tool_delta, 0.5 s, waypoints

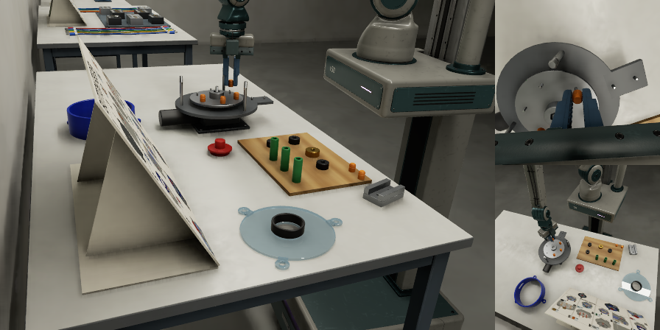R -30 327 1227, 0 100 0, 100 0 5, 13. Base. Camera 431, 2 42 91, 100 -4 0

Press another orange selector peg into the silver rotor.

R501497508500501500487 B500500500
